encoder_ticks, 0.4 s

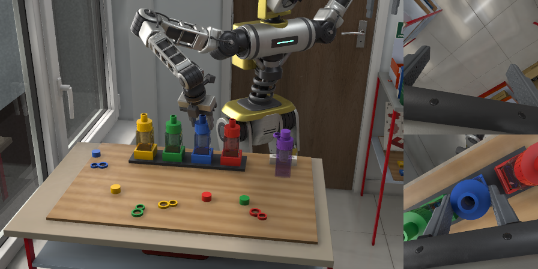R joints 26 113 -44 116 -55 80 -124, 232 -406 152, -26 33 -91, 79 61 0, 50. L joints 9 138 26 103 -33 105 -151, 277 294 455, 0 0 -100, 0 100 0, 110. Torso joints 475. Base. Camera 1627 -1169 847, -80 43 -42, 48 88 0
2339,3334,1553,3364,1423,2962,634,50,2155,3616,2338,3224,1671,3238,327,110,475,0,0,2048

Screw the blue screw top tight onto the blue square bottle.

2338,3333,1552,3363,1421,2961,634,63,2154,3616,2338,3223,1671,3238,327,110,475,0,0,2048
